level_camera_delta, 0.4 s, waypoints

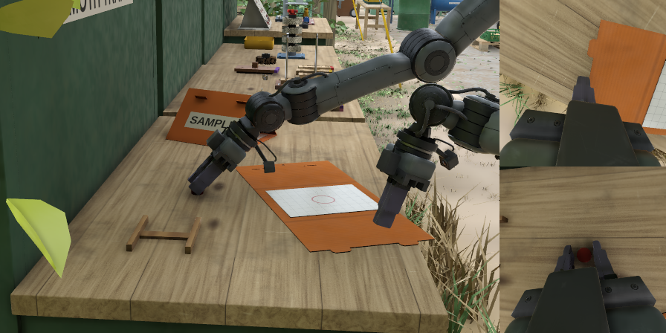R -103 467 1413, -68 73 -8, -11 0 99, 36. L 238 432 1133, -33 94 -9, -28 0 96, 0. Base. Camera 489, 1 29 96, 100 -2 0

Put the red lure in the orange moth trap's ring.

R500499500501499499486 L500500500500500500501 B501500500
